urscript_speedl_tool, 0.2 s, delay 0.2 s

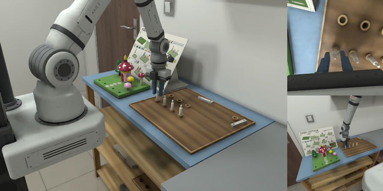R 69 485 1028, 0 100 0, 78 0 -63, 26. Base. Camera 1342, 0 44 90, 100 -1 0

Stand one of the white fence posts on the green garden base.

speedl(in_tool([0.002, 0.000, 0.020, 0.00, 0.00, 0.00]), a=5)
rq_move(195)
set_base([0.000, 0.000, 0.00])
